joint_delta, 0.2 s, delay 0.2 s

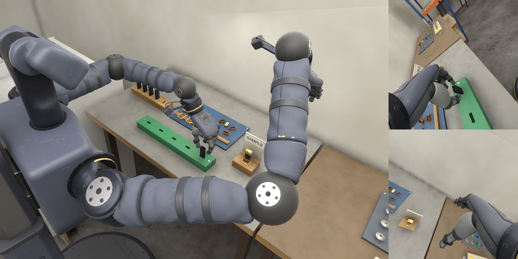R joints 118 54 -83 86 -95 90 -148, 579 -321 333, 0 0 -100, 100 0 0, 96, tips 15 -12 123, 21 106 124, 4 106 125, -13 107 122, -28 104 102. L joints 85 15 -84 95 88 -59 -3, 467 -111 73, 0 1 -100, -13 99 1, 17, tips 15 -24 124, 15 -69 126, 6 -44 71, -10 -41 62, -22 -40 57. Torso joints 566. Base. Camera -74 -611 802, 53 54 -66, 73 -68 3

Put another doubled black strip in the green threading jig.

R502497500496501502499500 L546552509544508485575501t500499500i500500500m500500503r500500503l501500502 T498 B500500500
